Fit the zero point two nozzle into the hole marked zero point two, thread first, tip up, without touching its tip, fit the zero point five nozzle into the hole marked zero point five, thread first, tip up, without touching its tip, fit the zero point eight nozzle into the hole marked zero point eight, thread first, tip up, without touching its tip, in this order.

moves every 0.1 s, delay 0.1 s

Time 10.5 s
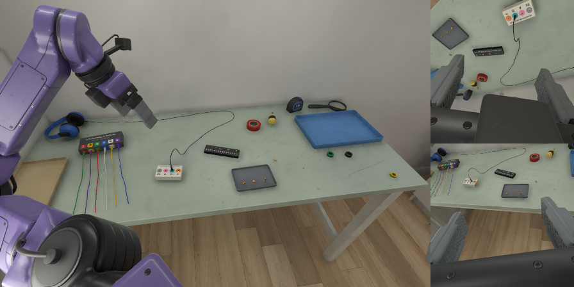C543 R568563283458543580590505544094e607558158 L451581362528593522421510560094e390585305

hold
L505504503501505502500
L513510507502514506494
L523517512503525510500
L530523517504533513496
L535526520504538515500
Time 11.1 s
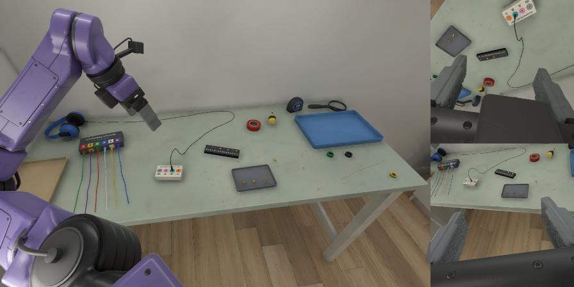C543 R568563283458543580590505544094e607558159 L456585365524595519434502575084e392582309

L537528522505540515497
L537529522505542516500
L538529522506542516496
L538529523506542516500
L538529523505542516497
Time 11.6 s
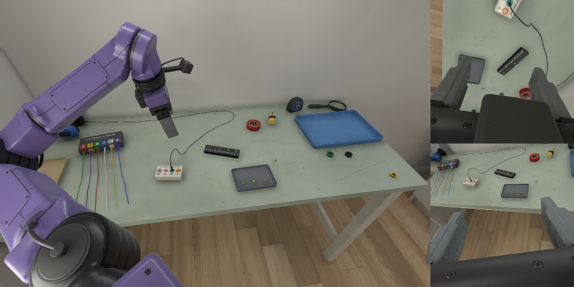C543 R568563283458543580590505544094e607558158 L468595372514598515477489597077e397578320

L538529523505542516500
L538528523505542516496
L538528524506542516500
L538528525506542516496
L538529525506543516500
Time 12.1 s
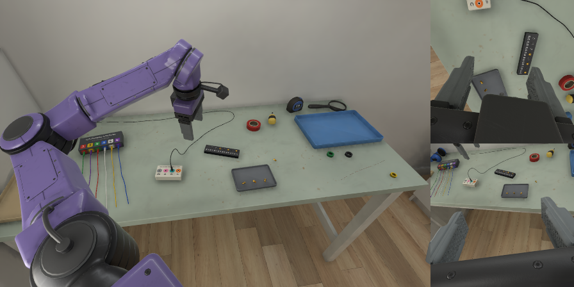C543 R568563283458543580590505544094e607558158 L484607382500599517539484591066e412574335

L538529524506543516497
L537529524506543516500
L537530524506542516496
L537531525505540516500e537505519
L538534525505537514497e539508518
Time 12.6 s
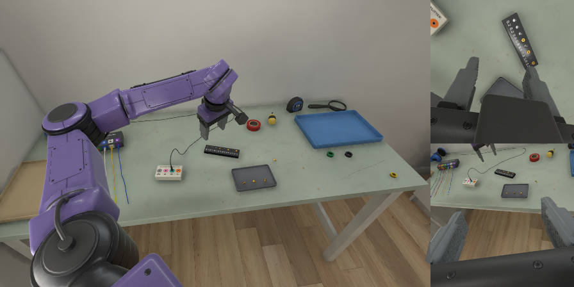C543 R568563283458543580590505544094e607558158 L497617390492596525580491559059e423574343

L538539524504529511500
L538543523
L533542519502509503500
L525536514
L516526509
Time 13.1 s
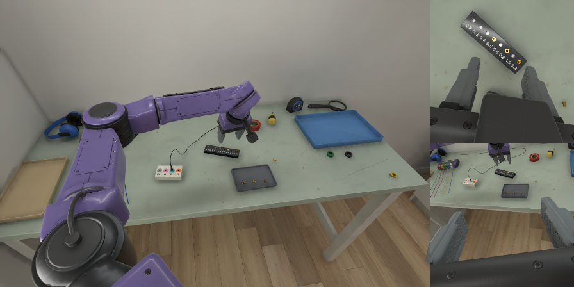C543 R568563283458543580590505544094e607558158 L510632399489594532595501532056e438578349

hold
hold
hold
hold
L499501501500500500487
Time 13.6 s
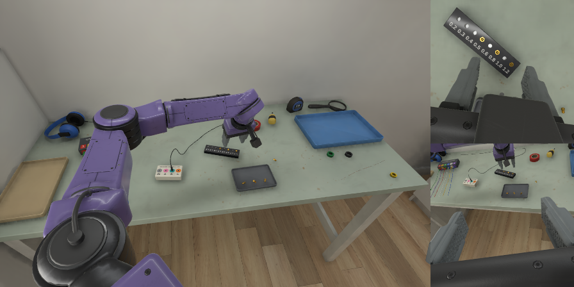C543 R568563283458543580590505544094e607558158 L513637401489594532595500531056e442580350

L493504505
L484509511500500500463
L473517518
L467523522500501500496
L470526520
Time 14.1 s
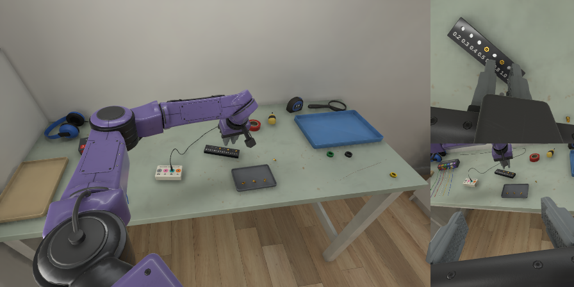C543 R568563283458543580590505544094e607558159 L507641405489594532595500531015e439581349

L478525515
L487518508
hold
hold
hold
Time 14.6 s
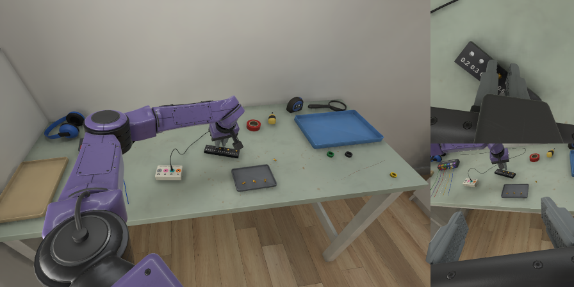C543 R568563283458543580590505544094e607558158 L502648409489594532595500530015e436582348

hold
L500503500
L499505500
L499506500
L500506500
L500505499
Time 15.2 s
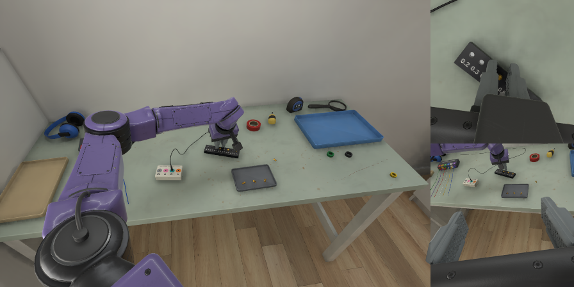C543 R568563283458543580590505544094e607558158 L501649409489594532595500530015e436583348

hold
hold
hold
L500500500500500499493
hold
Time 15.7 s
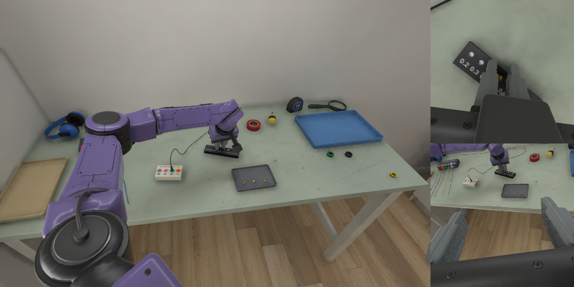C543 R568563283458543580590505544094e607558159 L501650408489594532595500531015e437583348

hold
L500500500500500500497
hold
hold
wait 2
L500498500e499504499
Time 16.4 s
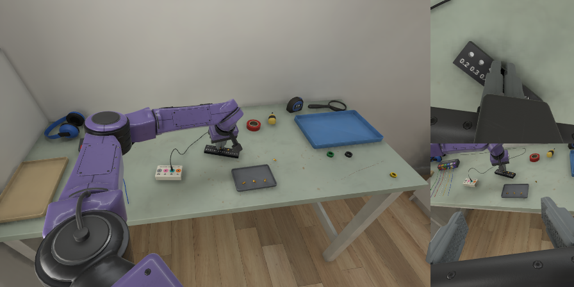C543 R568563283458543580590505544094e607558158 L501650408490594532595500531006e436583348

L500495500
L500491500
L499489500
L499488501
L497489501
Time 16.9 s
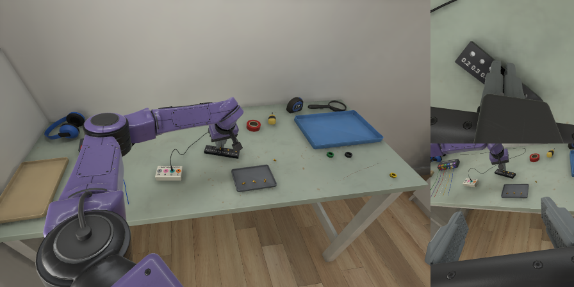C543 R568564283458543580590505544094e607558158 L501648408490594532595500531006e436584348

L490491502
L481495504
L473499506
L469502507
L473505506
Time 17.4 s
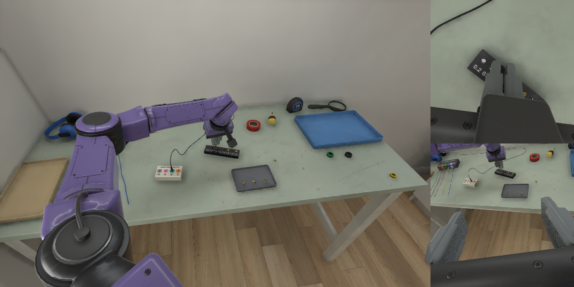C543 R568564283458543580590505544094e607558158 L496645410490594533595500531006e433582347

L480507504
L489507502
L495506501
hold
hold
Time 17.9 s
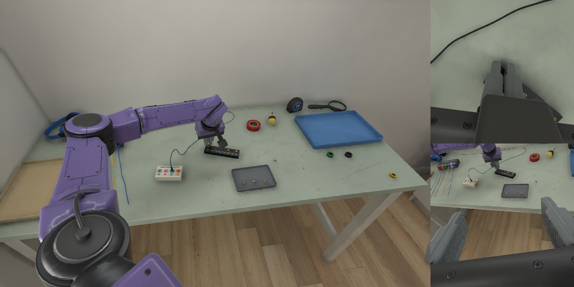C543 R568564283458543580590505544094e607558158 L490648411490594532595500531006e428582345

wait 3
L500501500
L500502499
L500503499
L500503499
L500503500
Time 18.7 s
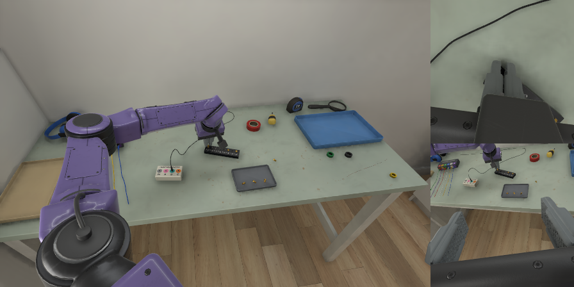C543 R568564283458543580590505544094e607558158 L490649411490594532595500531006e428582345

L500504500
L500505500
L500505500
L500503500
L500501500500500500510
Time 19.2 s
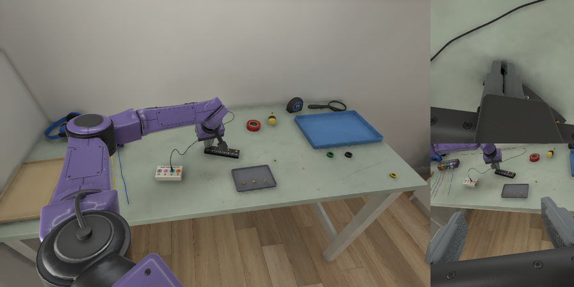C543 R568564283458543580590505544094e607558158 L490650411490594532595500531006e428583345

L500500500500500500509
hold
hold
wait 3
L501494500
L505488499
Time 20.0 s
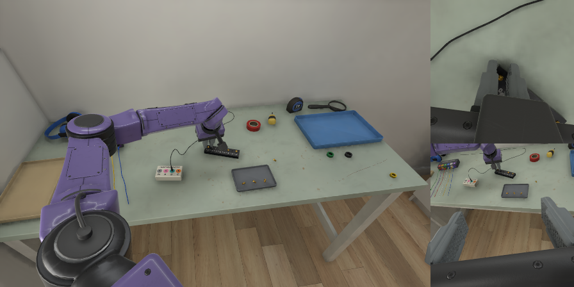C543 R568564283458543580590505544094e607558158 L490650411490594532595500530015e428583345

L518486496
L533488493
L545494490
L549498489
L543503490
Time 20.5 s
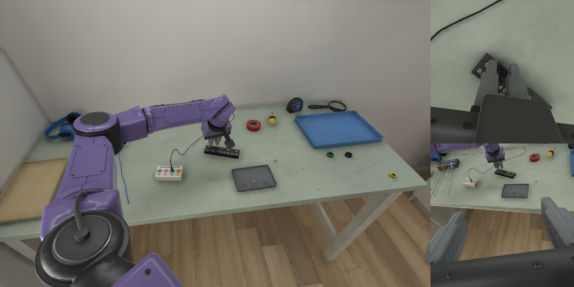C543 R568564283458543580590505544094e607558158 L497647410490594532595500530015e433582347

L532505492
L519505496
L509503498
hold
hold
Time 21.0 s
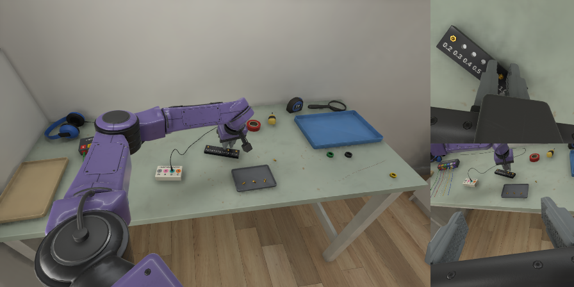C543 R568564283458543580590505544094e607558158 L509648407490594532595500531015e442583350

hold
L500502500
L500504500
L500506501e501505500
L500506500e501505500
L500505500e501505500
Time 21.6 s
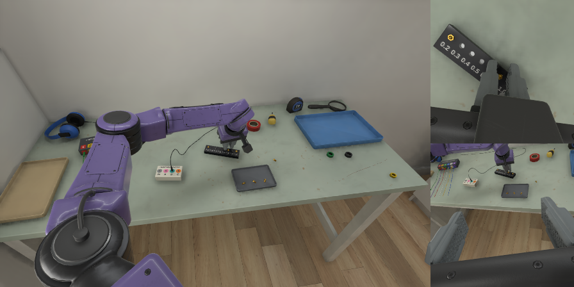C543 R568563283458543580590505544094e607558158 L509649407490594532595500530015e442584350

L500503500
hold
hold
hold
L500500500500500500493
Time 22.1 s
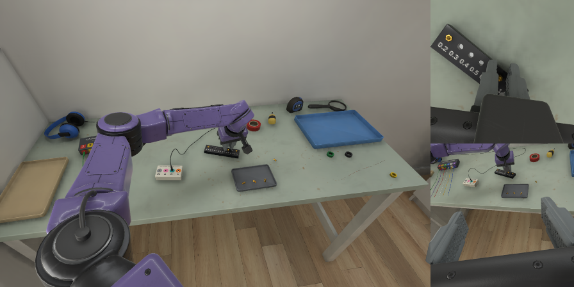C543 R568563283458543580590505544094e607558158 L509650407490594532595500531015e442585349

hold
L500500500500500500497
hold
L500500500500500500497
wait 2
L500498500
L500495500
L500491500
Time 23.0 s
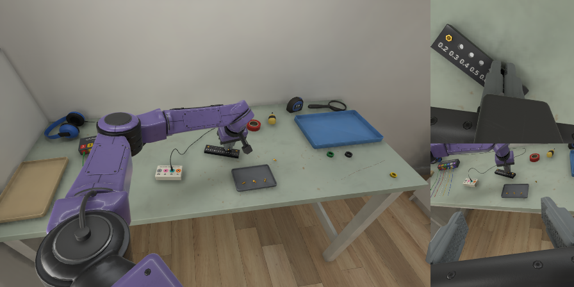C543 R568563283458543580590505544094e607558158 L509650407490594532595500531006e442585349

L500488500
L499488500
L498489500
L493492501
L487495502
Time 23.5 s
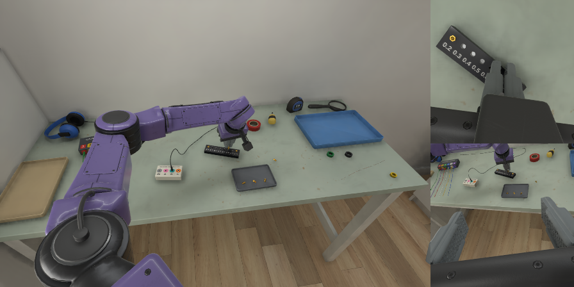C543 R568563283458543580590505544094e607558159 L509646407490594533595500530006e442583350

L482499504
L480502504
L482505504
L487507503
L492507502
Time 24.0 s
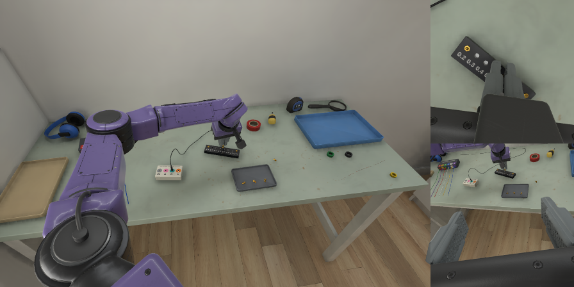C543 R568563283458543580590505544094e607558158 L503646408490594532595500531006e437582348

L497506501
L499504500
hold
hold
hold
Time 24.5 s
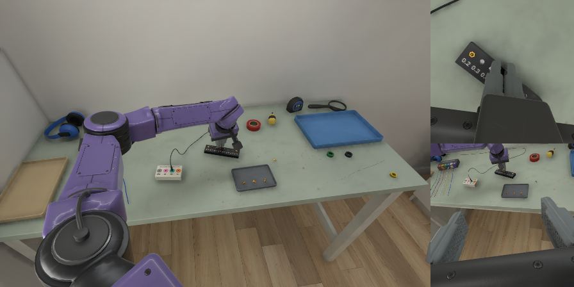C543 R568563283458543580590505544094e607558158 L502648409490594532595500531006e436583348

hold
L500500500
L500501500
L500502500
L500503500
L500503500
L500504500
L500504500
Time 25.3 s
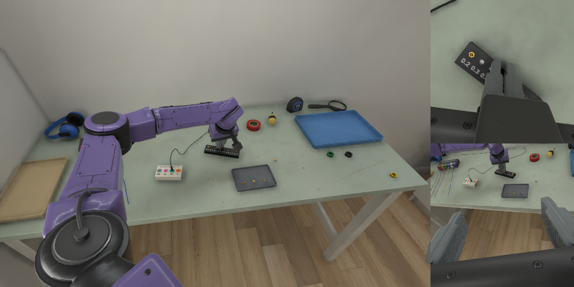C543 R568563283458543580590505544094e607558158 L502649409490594532595500530006e436583348

L500505500
hold
L500502500500500500510
L500500500500500500509
hold
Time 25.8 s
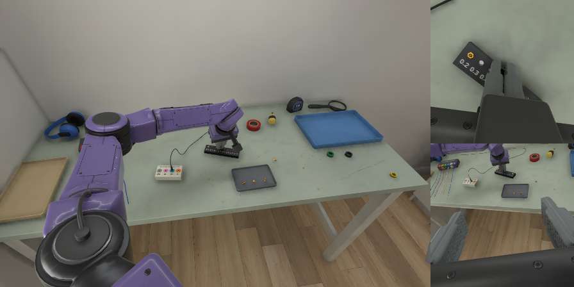C543 R568563283458543580590505544094e607558158 L502650409490594532595500531016e436583348

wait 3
L501494500
L503489499
L513487497
L525489494
L536494491
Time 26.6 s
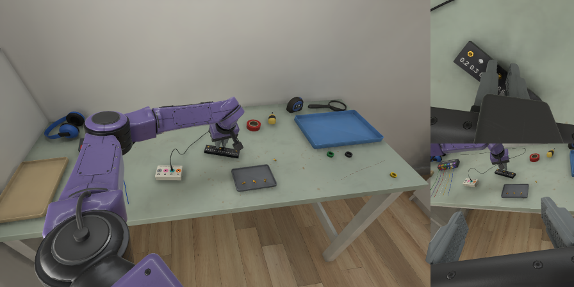C543 R568563283458543580590505544094e607558158 L502648408490594532595500531015e437583348

L540498490e530505506
L535502492
L526505494
L515505496
hold
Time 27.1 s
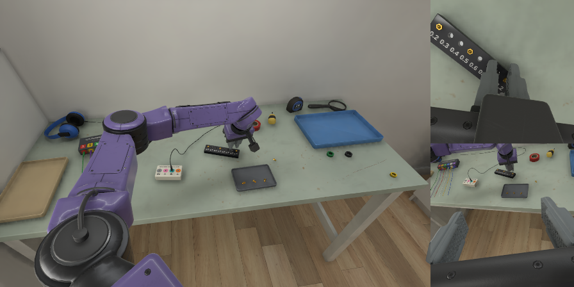C543 R568563283458543580590505544094e607558158 L516647405490594532595500531015e447584351

hold
hold
hold
L500502500
L500505500
L500506501
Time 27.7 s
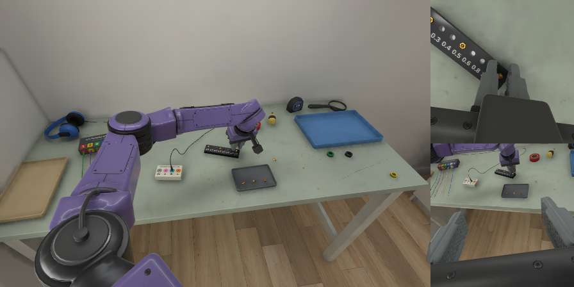C543 R568563283458543580590505544094e607558159 L517648405490594532595500531015e448584351

L501507500
hold
L500503500
hold
hold
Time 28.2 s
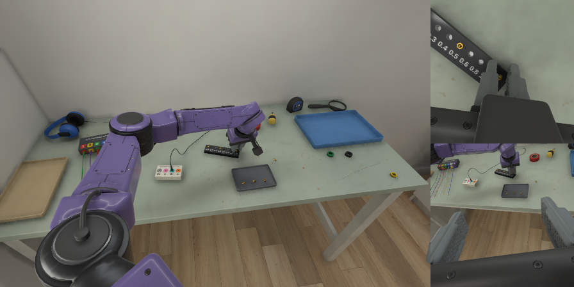C543 R568563283458543580590505544094e607558158 L517650405490594532595500530015e449585351

L500500500500500500493
hold
hold
L500501500500501500497
hold
hold
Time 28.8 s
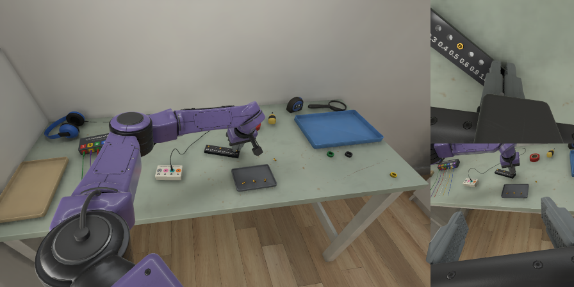C543 R568563283458543580590505544094e607558159 L517650405490594532595500530006e449585351

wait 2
L500498500
L500495500
L500491500
L500488500
L499488500
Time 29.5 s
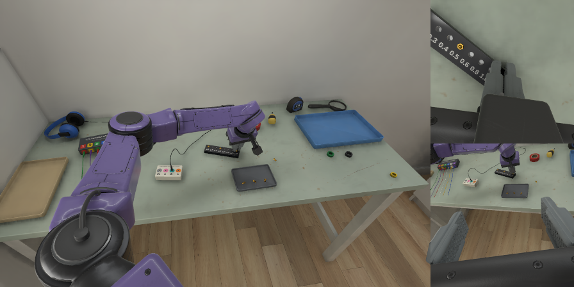C543 R568563283458543580590505544094e607558158 L517648405490594532596500530006e448584350

L498489500
L493492502
L488495503
L482499504
L479502504
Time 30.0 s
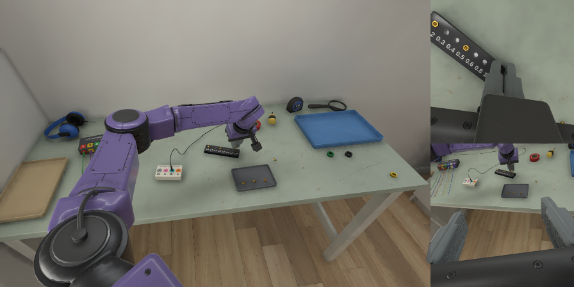C543 R568563283458543580590505544094e607558158 L515645406490594533596500530006e445583350

L482505503
L487507503
L493507502
L496506501
hold
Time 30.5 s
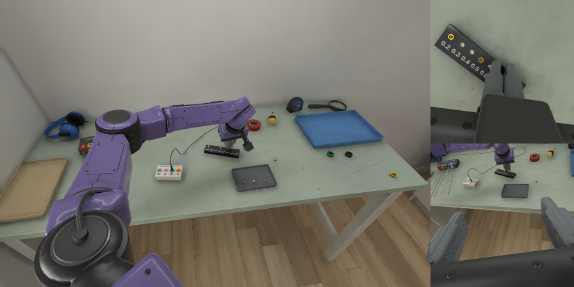C543 R568563283458543580590505544094e607558158 L510647407490594532596500530006e442583350

hold
L500500500
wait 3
L500500500
L500501500
L500502500
L500503500
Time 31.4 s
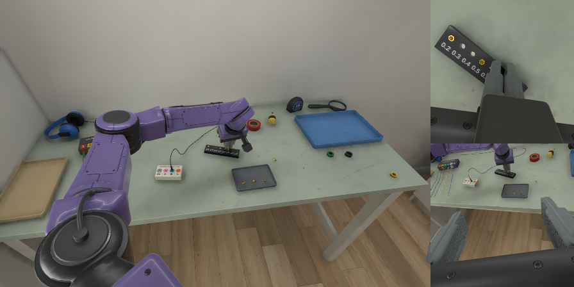C543 R568563283458543580590505544094e607558158 L509648407490594532596500530006e442583350

L500504500
L500504500
L500505500
L500504499
hold
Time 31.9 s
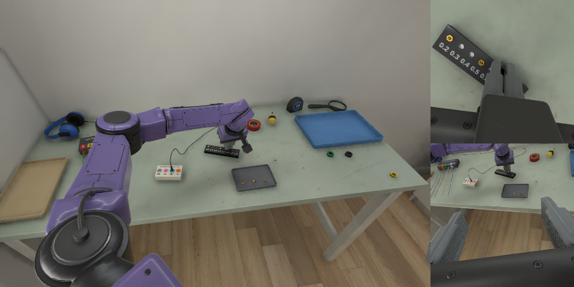C543 R568563283458543580590505544094e607558158 L509649407490594532596500530006e442584350

L500501500500499500510
L500500500500499500509
hold
hold
hold
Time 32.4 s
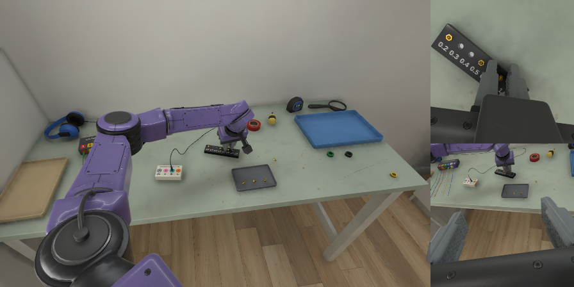C543 R568563283458543580590505544094e607558158 L509650407490594532595500530015e442584350

hold
L500493500
L500484499500501500511
L498470495500501498500
L496458489500501496524
L493449478499501492500e469487492
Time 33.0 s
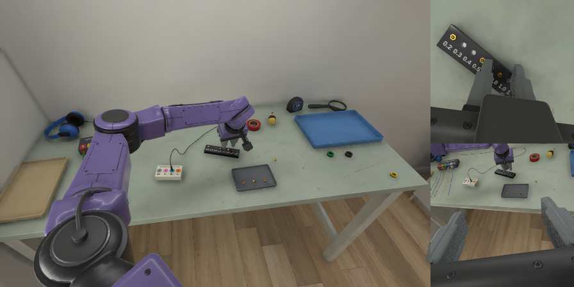C543 R568563283458543580590505544094e607558158 L509643406491594533595499530040e440581349

L490445469499502489513e459488487
L488445463498502487500
L488448463498502486506
L489455467498502488500
L492465474498502490500
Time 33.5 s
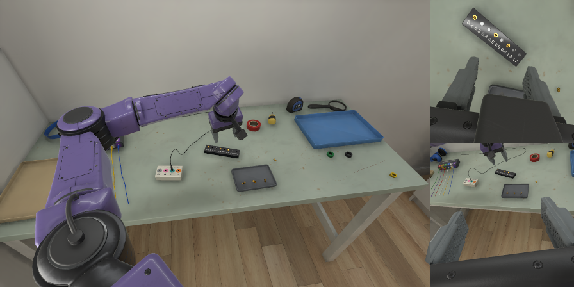C543 R568563283458543580590505544094e607558159 L505623394507595531595484527059e424577344

L495478483499501494500
hold
L499496496
hold
hold
